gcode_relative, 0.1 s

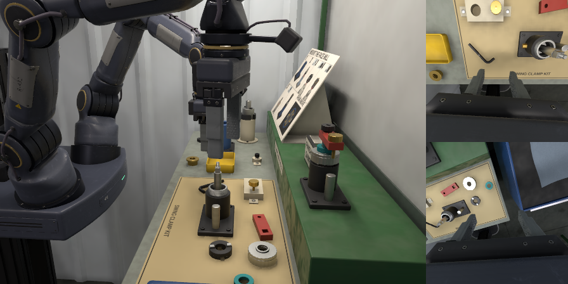R 518 -423 284, 0 0 -100, -23 -97 0, 82. L 453 -48 153, 0 0 -100, -9 -100 0, 48. Base. Camera 541 -916 442, -8 95 -31, 100 8 0

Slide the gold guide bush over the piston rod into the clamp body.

T2 G91 G1 X-6.5 Y21.9 Z-8.0 A-0.1 B-0.1 C-0.9 S51.7
